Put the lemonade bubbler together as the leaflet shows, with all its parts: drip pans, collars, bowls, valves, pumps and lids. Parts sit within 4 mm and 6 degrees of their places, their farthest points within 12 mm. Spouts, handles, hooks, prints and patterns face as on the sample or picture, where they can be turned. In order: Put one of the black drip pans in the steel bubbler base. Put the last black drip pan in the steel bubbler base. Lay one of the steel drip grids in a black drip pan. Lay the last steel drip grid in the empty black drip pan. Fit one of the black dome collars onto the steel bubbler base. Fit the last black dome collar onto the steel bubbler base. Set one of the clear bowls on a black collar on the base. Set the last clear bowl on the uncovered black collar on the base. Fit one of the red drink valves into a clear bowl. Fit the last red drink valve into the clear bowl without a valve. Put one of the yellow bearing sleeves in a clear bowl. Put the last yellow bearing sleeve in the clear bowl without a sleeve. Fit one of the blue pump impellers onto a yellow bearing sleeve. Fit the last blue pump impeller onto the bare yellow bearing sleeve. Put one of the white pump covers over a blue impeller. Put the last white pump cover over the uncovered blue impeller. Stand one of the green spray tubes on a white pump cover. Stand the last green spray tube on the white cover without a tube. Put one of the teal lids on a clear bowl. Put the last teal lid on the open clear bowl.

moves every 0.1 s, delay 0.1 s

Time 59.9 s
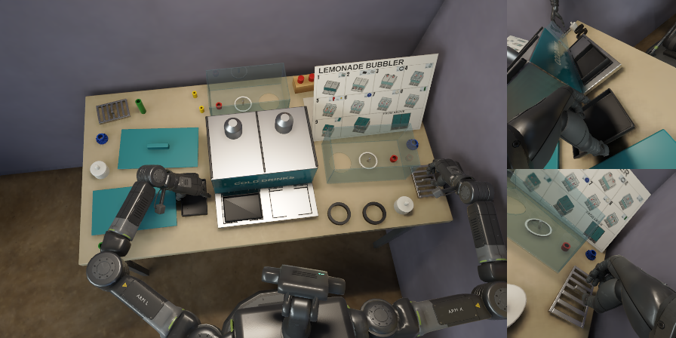C568 R652821368499600509488491599022t515528625i521565626m504565625r488566622l472568609e655774262 L443831354500600500400500492062t515506625i515402626m506456573r490460565l479460559e395775283

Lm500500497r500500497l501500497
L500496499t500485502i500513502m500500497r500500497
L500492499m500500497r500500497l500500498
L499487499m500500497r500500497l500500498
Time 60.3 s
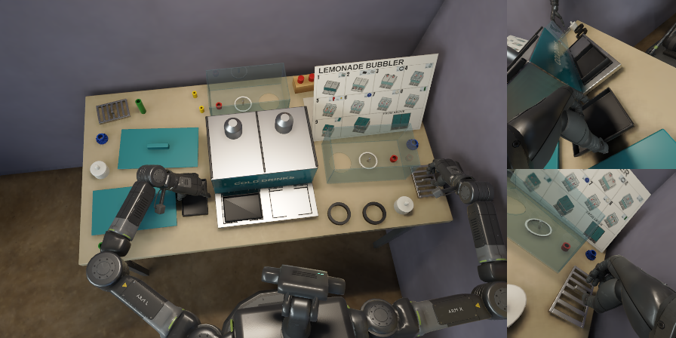C568 R652821368499600509488491599022t515528625i521565626m504565625r488566622l472568609e655774262 L444830354499600500400499492060t515504625i515402626m506456569r490460561l479460556e395775283

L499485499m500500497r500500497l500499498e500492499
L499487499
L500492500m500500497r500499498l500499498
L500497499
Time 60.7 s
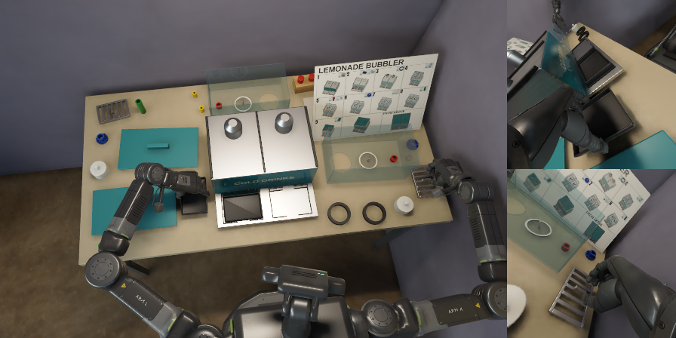C568 R652821368499600509488491599022t515528625i521565626m504565625r488566622l472568609e655774262 L443825354499600500400499492060t515504625i515403626m507456566r491460558l479459553e395772283

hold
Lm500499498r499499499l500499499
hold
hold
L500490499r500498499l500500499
